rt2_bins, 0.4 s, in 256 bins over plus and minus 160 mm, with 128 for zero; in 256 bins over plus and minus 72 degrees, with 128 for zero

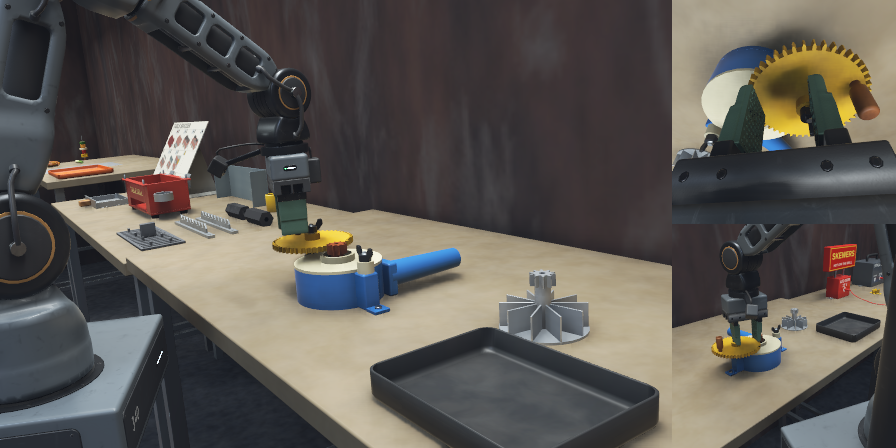R 385 198 106, 1 0 -100, -6 100 0, 41. Base. Camera 353 -709 279, 10 98 -20, 99 -12 -8

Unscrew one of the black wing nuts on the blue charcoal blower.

0 153 113 128 128 128 139 146 128 128 128
